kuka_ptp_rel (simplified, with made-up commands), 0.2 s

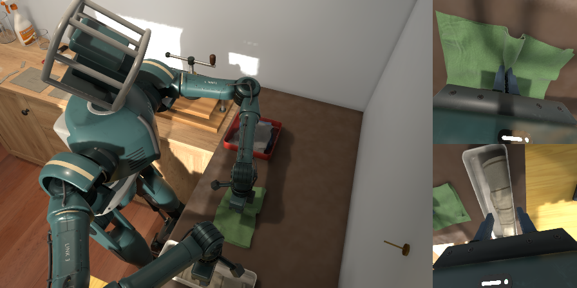R joints 97 58 -99 116 -87 86 58, 406 -236 120, -1 1 -100, 1 -100 -1, 50. L joints 85 20 -103 98 83 -77 79, 420 39 19, 1 1 -100, 1 100 1, 4. Torso joints 396. Base. Camera 529 -540 1017, -21 63 -75, 95 33 1

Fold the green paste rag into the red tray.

R: PTP_REL {A1 0.05, A2 0.02, A3 -0.24, A4 0.08, A5 -0.08, A6 -0.20, A7 0.04}
L: PTP_REL {A1 0.63, A2 -0.17, A3 -0.95, A4 0.02, A5 0.44, A6 0.83, A7 0.13}
L: GRIP(5.1)
SET_torso({t1 6.1})
